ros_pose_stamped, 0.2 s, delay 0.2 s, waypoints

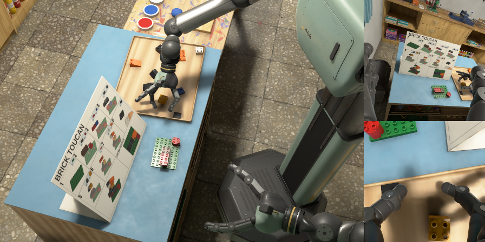R 493 -297 828, 31 51 -80, 83 -56 -3, 46, tips 0 -33 145, 23 103 129, 0 31 146, -23 103 129. L 511 287 1266, 70 -67 -25, -61 -74 26, 126, tips 0 76 145, 23 -74 147, 0 -74 147, -23 -74 147. Base. Camera 733 585 2166, -18 -50 -85, -95 32 2
right_pose: {position: {x: 0.4930, y: -0.2970, z: 0.8277}, orientation: {x: -0.839, y: -0.444, z: -0.271, w: 0.159}}
right_gripper: {position: 0.0461}
right_thumb: {thumb_x: 0.0000, thumb_y: -0.0329, thumb_z: 0.1450}
right_index: {index_x: 0.0230, index_y: 0.1025, index_z: 0.1292}
right_middle: {middle_x: 0.0000, middle_y: 0.0309, middle_z: 0.1464}
right_ring: {ring_x: -0.0230, ring_y: 0.1026, ring_z: 0.1290}
left_pose: {position: {x: 0.5106, y: 0.2870, z: 1.2658}, orientation: {x: 0.766, y: -0.190, z: 0.534, w: 0.303}}
left_gripper: {position: 0.1261}
left_thumb: {thumb_x: 0.0000, thumb_y: 0.0758, thumb_z: 0.1449}
left_index: {index_x: 0.0230, index_y: -0.0741, index_z: 0.1465}
left_middle: {middle_x: 0.0000, middle_y: -0.0741, middle_z: 0.1465}
left_ring: {ring_x: -0.0230, ring_y: -0.0741, ring_z: 0.1465}
base: {forward: 0.0000, left: 0.0000, turn_left: 0.000}

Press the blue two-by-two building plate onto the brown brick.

right_pose: {position: {x: 0.4715, y: -0.3144, z: 0.8550}, orientation: {x: -0.900, y: -0.360, z: -0.212, w: 0.122}}
right_gripper: {position: 0.0467}
right_thumb: {thumb_x: 0.0000, thumb_y: -0.0325, thumb_z: 0.1450}
right_index: {index_x: 0.0230, index_y: 0.1028, index_z: 0.1296}
right_middle: {middle_x: 0.0000, middle_y: 0.0312, middle_z: 0.1466}
right_ring: {ring_x: -0.0230, ring_y: 0.1020, ring_z: 0.1298}
left_pose: {position: {x: 0.5099, y: 0.2869, z: 1.2659}, orientation: {x: 0.766, y: -0.190, z: 0.535, w: 0.303}}
base: {forward: -0.0001, left: 0.0000, turn_left: 0.000}
